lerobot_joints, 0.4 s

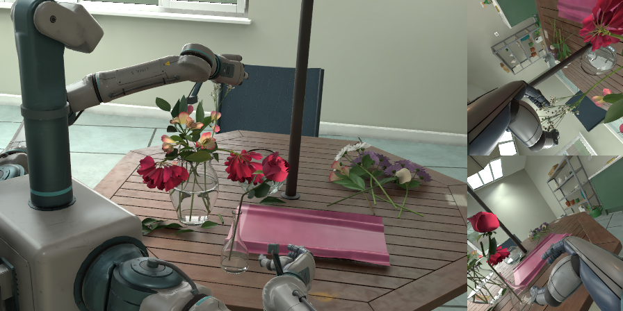R joints 78 76 77 132 -33 26 -3, 509 -70 130, 27 93 -26, 96 -28 1, 55, tips 15 12 122, 23 82 123, 6 83 122, -8 31 79, -18 32 70. L joints 116 49 83 83 -116 -72 -7, 726 344 403, 53 82 -23, -81 57 15, 47, tips 15 -14 122, 24 -73 123, 6 -80 123, -8 -29 64, -17 -31 56. Torso joints 678. Camera -310 -741 756, 66 66 -36, 72 -69 4
{"right_j1.pos": 78.0, "right_j2.pos": 76.3, "right_j3.pos": 77.4, "right_j4.pos": 132.0, "right_j5.pos": -33.2, "right_j6.pos": 26.3, "right_j7.pos": -3.0, "right_grip.pos": 59, "right_thumb_x.pos": 15.2, "right_thumb_y.pos": 12.4, "right_thumb_z.pos": 122.2, "right_index_x.pos": 23.4, "right_index_y.pos": 82.0, "right_index_z.pos": 122.9, "right_middle_x.pos": 6.3, "right_middle_y.pos": 82.6, "right_middle_z.pos": 122.5, "right_ring_x.pos": -8.5, "right_ring_y.pos": 31.4, "right_ring_z.pos": 78.6, "right_little_x.pos": -17.9, "right_little_y.pos": 32.3, "right_little_z.pos": 70.1, "left_j1.pos": 116.2, "left_j2.pos": 49.2, "left_j3.pos": 83.3, "left_j4.pos": 82.6, "left_j5.pos": -116.5, "left_j6.pos": -71.9, "left_j7.pos": -6.6, "left_grip.pos": 51, "left_thumb_x.pos": 14.8, "left_thumb_y.pos": -14.3, "left_thumb_z.pos": 121.9, "left_index_x.pos": 23.9, "left_index_y.pos": -73.2, "left_index_z.pos": 122.9, "left_middle_x.pos": 6.3, "left_middle_y.pos": -80.3, "left_middle_z.pos": 122.7, "left_ring_x.pos": -7.9, "left_ring_y.pos": -28.7, "left_ring_z.pos": 64.4, "left_little_x.pos": -16.8, "left_little_y.pos": -31.3, "left_little_z.pos": 56.4, "t1.pos": 677.7}

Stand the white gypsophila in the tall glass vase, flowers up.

{"right_j1.pos": 78.0, "right_j2.pos": 76.3, "right_j3.pos": 77.4, "right_j4.pos": 132.0, "right_j5.pos": -33.2, "right_j6.pos": 26.4, "right_j7.pos": -3.0, "right_grip.pos": 59, "right_thumb_x.pos": 15.3, "right_thumb_y.pos": 12.5, "right_thumb_z.pos": 122.2, "right_index_x.pos": 23.4, "right_index_y.pos": 82.1, "right_index_z.pos": 122.9, "right_middle_x.pos": 6.2, "right_middle_y.pos": 82.0, "right_middle_z.pos": 122.3, "right_ring_x.pos": -8.5, "right_ring_y.pos": 31.3, "right_ring_z.pos": 78.3, "right_little_x.pos": -17.7, "right_little_y.pos": 32.7, "right_little_z.pos": 70.9, "left_j1.pos": 114.5, "left_j2.pos": 50.2, "left_j3.pos": 78.6, "left_j4.pos": 90.3, "left_j5.pos": -121.5, "left_j6.pos": -80.8, "left_j7.pos": 7.0, "left_grip.pos": 35, "left_thumb_x.pos": 14.8, "left_thumb_y.pos": -24.2, "left_thumb_z.pos": 120.7, "left_index_x.pos": 22.8, "left_index_y.pos": -63.6, "left_index_z.pos": 121.7, "left_middle_x.pos": 6.2, "left_middle_y.pos": -74.0, "left_middle_z.pos": 121.6, "left_ring_x.pos": -8.1, "left_ring_y.pos": -28.8, "left_ring_z.pos": 62.7, "left_little_x.pos": -16.0, "left_little_y.pos": -31.2, "left_little_z.pos": 57.8, "t1.pos": 677.7}
